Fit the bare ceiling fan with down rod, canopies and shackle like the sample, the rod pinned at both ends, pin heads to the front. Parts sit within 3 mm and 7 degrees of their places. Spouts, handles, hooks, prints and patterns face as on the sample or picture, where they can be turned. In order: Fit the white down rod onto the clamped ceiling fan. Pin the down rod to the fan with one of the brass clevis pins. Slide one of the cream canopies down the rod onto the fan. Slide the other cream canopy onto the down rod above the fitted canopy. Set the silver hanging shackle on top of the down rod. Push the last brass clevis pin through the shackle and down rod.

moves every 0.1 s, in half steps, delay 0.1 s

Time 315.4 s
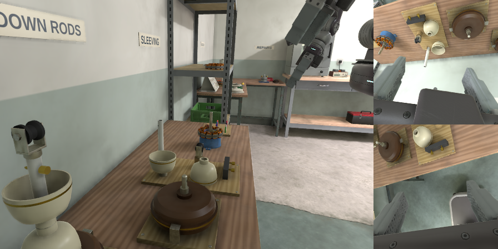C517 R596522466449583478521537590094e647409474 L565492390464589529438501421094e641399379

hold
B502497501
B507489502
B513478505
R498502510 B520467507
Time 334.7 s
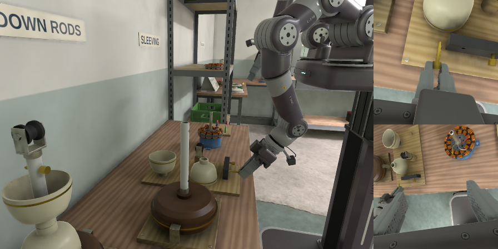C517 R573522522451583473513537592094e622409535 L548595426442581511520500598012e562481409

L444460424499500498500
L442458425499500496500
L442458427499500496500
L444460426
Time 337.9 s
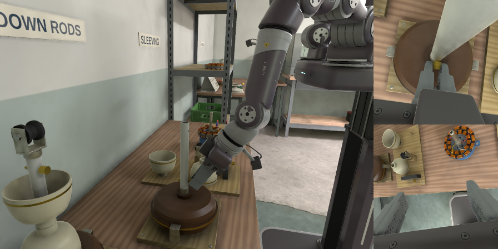C517 R573522522451583473513537592094e623409535 L509580385446584511520500598012e562468394

L497498503
hold
hold
L501498502500500500500
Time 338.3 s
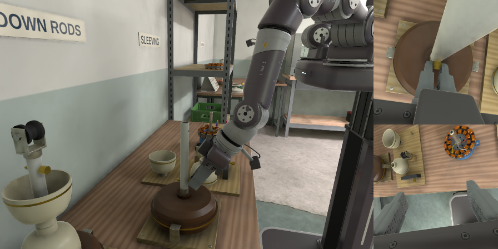C517 R573522522451583473513537592094e623409535 L509580385446584511520500598011e562468394

hold
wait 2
L503498501
hold
hold
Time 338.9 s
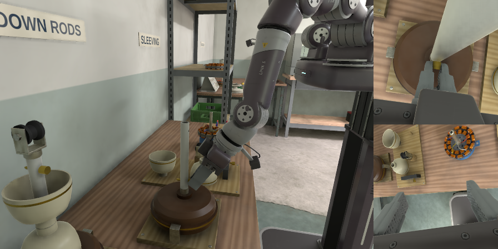C517 R573522522451583473513537592094e623409535 L509580385446584511520500598011e562468394

hold
hold
L501498502500500500516
hold
hold
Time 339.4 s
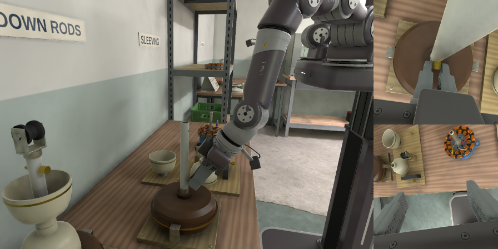C517 R573522522451583473513537592094e623409535 L509580385446584511520500598027e562468394

L503496501
L513494500
L530492496
L545494501501502502500
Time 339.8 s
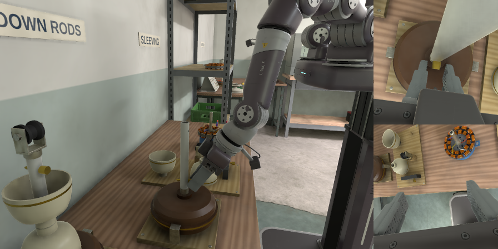C517 R573522522451583473513537592094e623409535 L510580384446584511520500598027e563466393

L548494521
L538498548501504504500
L523500577499506504500
L514502595499508504529
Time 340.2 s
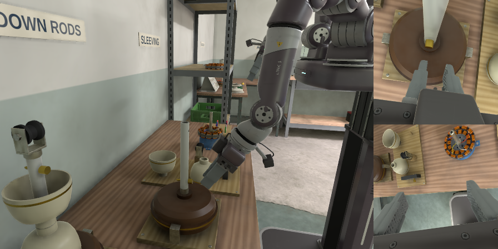C517 R573522522451583474513537592094e623409535 L519579391445582513522500597027e564464396

L512502602502508506500
L512502602503508508500
L512502602502508506500
L512502602502508506500
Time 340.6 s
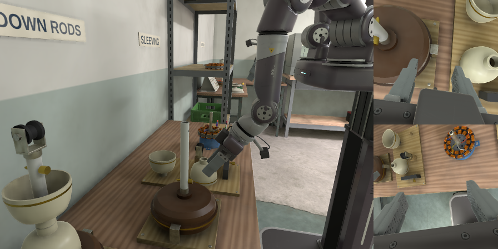C517 R573522522451583474513537592094e623409535 L520580412442580516528501596056e559465408

L512502602503508508500
L511502592503506508500
L509500575504506505500
L507500550
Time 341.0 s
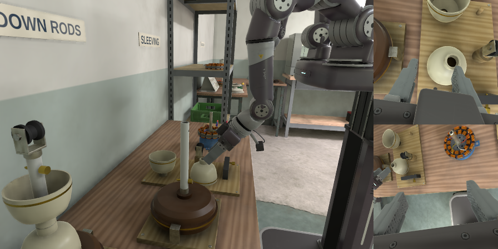C517 R573522522451583474513537592094e623409534 L523581432440577520532501595056e556467422

L506498523
L504498505
hold
hold
